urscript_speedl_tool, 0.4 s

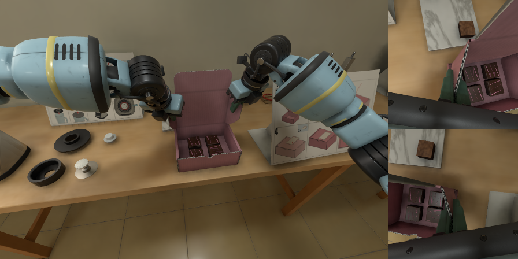R 141 309 444, -18 94 30, 87 0 49, 2. L -76 319 406, 12 86 49, 97 0 -22, 2. Base. Head 0 43. Camera 477, 0 68 73, 100 0 0

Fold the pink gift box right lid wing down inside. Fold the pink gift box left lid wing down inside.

speedl(in_tool([0.002, -0.020, 0.001, -0.24, 0.02, 0.63]), a=5) # right
rq_move(255) # right
speedl(in_tool([0.003, 0.023, 0.002, 0.34, 0.00, -0.59]), a=5) # left
rq_move(255) # left
set_base([0.000, 0.000, 0.000])
set_head([0.00, 0.00])
